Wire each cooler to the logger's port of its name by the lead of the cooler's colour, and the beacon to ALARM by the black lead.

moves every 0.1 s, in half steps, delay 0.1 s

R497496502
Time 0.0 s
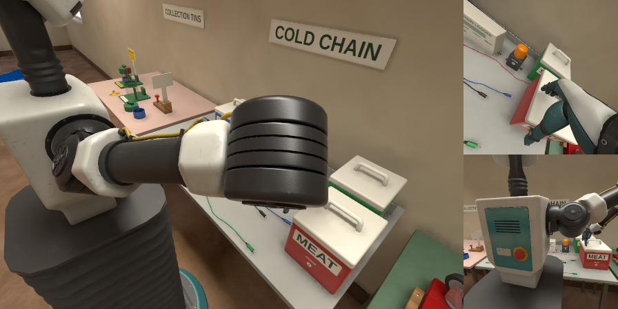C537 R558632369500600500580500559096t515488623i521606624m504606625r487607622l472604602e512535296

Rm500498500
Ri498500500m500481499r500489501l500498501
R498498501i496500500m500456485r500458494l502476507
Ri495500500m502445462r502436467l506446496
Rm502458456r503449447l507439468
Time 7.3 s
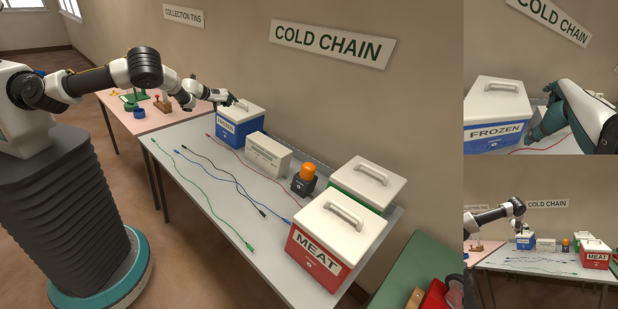C537 R500624516534586539590458512072t515488623i516606624m506544574r490540566l479539559e438555426

R499534498e503548495
R499534498e503548495
R497532500e503548495
R496526498e504548489
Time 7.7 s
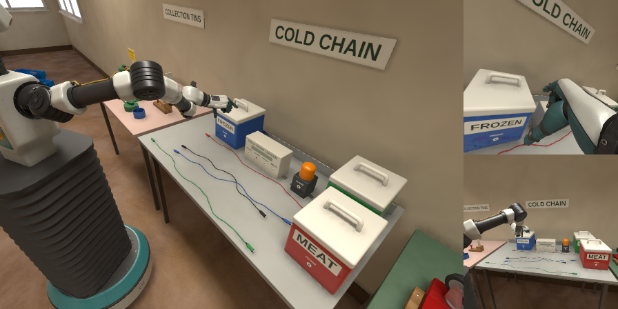C537 R500633516534586539590459512072t515488623i516606624m506544574r490540566l479539559e438565425

Re503538488
hold
hold
hold
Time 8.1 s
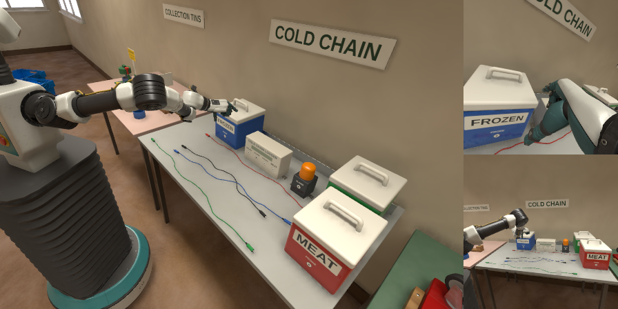C537 R500636516534586539590458512072t515488623i516606624m506544574r490540566l479539559e439572423

hold
R502496496t500501500i500499500
R522482480503506498500t500512501i500489501
R548466460503510495500t500511501i500488501
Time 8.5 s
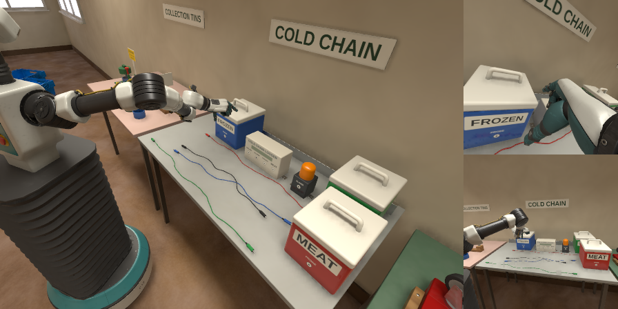C537 R500636516535586539590458512071t515488623i516605624m506544574r490540566l479539559e439572423

R567458443505514493500t500513499i499485495
R576458428506516495500t500511494i500486488
R577468420506518495500t500513486i501486483
R575478414506520498500t500512485i501489488
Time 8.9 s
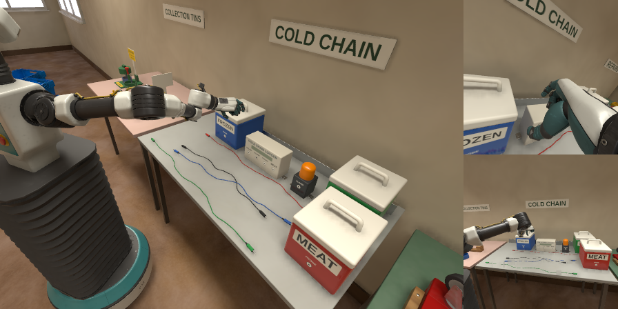C537 R513628505541583538589455502045t515504623i515585620m506544574r490540566l479539559e440579414

R571494409506520501500t501511488i501490494
R564510407505520503500t502512494i501490499
R555538411503518508500i501495500e491602479
R535544437502514509500t500504499i500496500e494570492
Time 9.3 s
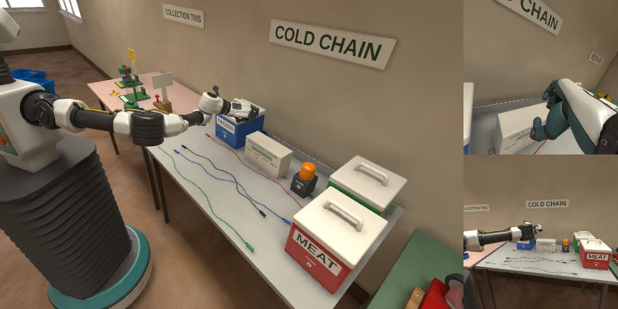C537 R529627486545582535589456487023t516519607i517571608m506544574r490540566l479539559e439596404

R512526470
hold
R494492499500500500500t500502500
Rt501500500
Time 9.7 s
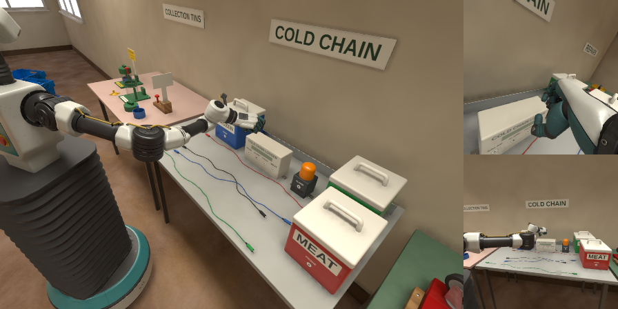C537 R534634478544583533590460481017t516523606i517568608m506544574r490540566l479539559e438605403

Rt501503499i501495498m500500499r500501499l500500499
Rt500502500i500500499m500500501r500501500l500501500
Rt500505499i501495498m500500499r500501499l500500499
R495498497t500500501i500502501m500500501r500500501l500500501
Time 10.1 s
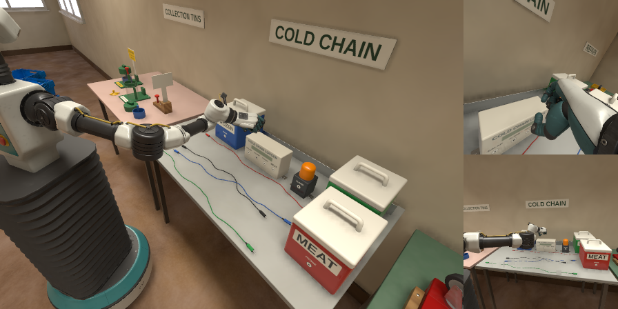C537 R534634478544583533590460481013t517526606i518565607m506543574r490540566l479539559e438604403

R495506494500500503500
R496522488501502507500i499503501e496528501
R495542484501502512500e495548504
R492560486500502516500e487566513
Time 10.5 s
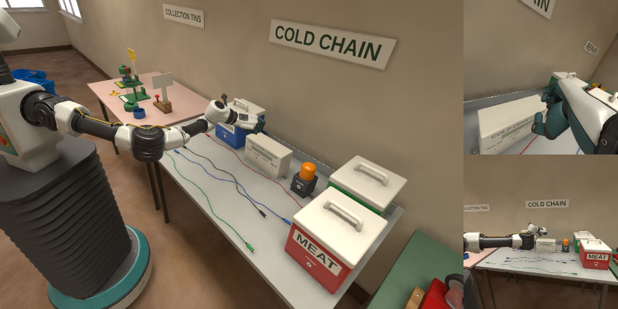C537 R534636477542584533591463481014t517526607i518567608m506543574r490540567l478539560e438607403

R483574495500500520500
R473586511501496524500
R465586527501494524500
R458584543501490524500
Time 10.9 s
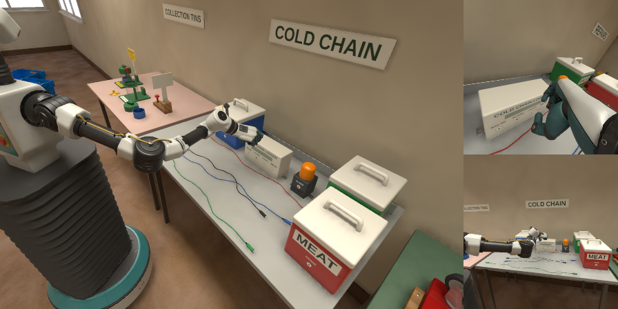C537 R531652476529589534595476481014t517526607i517568608m506543574r490540567l478539560e435621406

R454570551502488522500
R457556552504488518500
R466536542503490513500
R479518524502494509500
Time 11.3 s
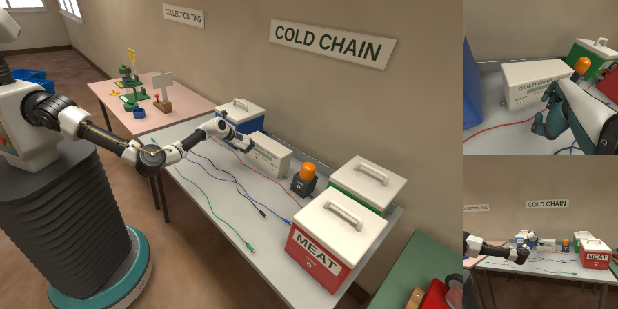C537 R522668486512592537599492488014t517526607i517568608m506543574r490540567l478539560e431634416

R489504509
hold
hold
hold
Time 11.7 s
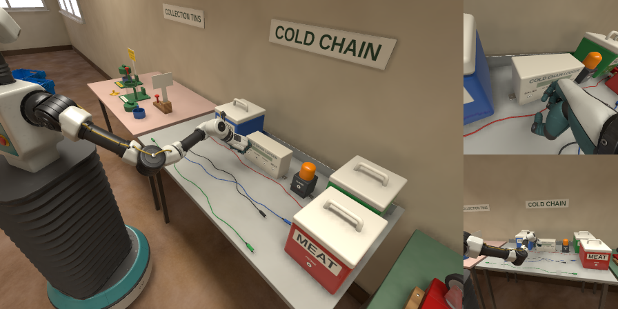C537 R519671490507592538600496491014t517526607i517568608m506543574r490540567l478539560e430637419

hold
hold
R499494498
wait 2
R499500498
R506526498502498499500
R513556500
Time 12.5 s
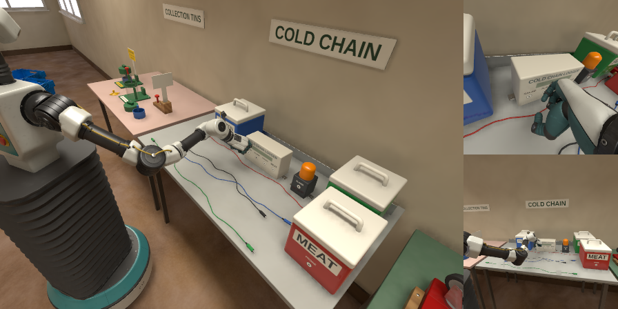C537 R520672490507592538600496491014t517526607i517568608m506543574r490540567l478539560e430637420

R514568502
R514564502
R514558502
R511554501
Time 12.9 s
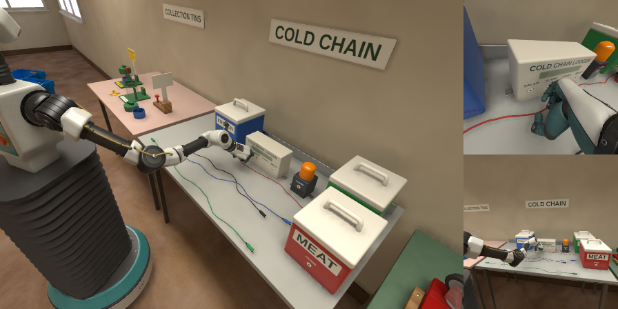C537 R524686490507592539600496492014t517526607i517568608m506543574r490540567l478539560e427642427

R504538499
R499522498
R498510497
R496504498
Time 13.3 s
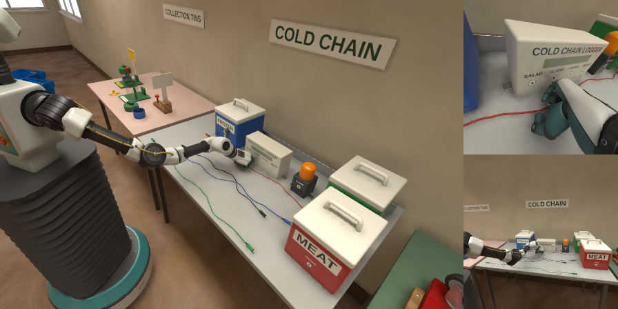C537 R525694490507592539600496492014t517526607i517568608m506543574r490540567l478539560e425643435

R496500498
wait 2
R496498498
R496500498
hold
R497500500t499500500
hold
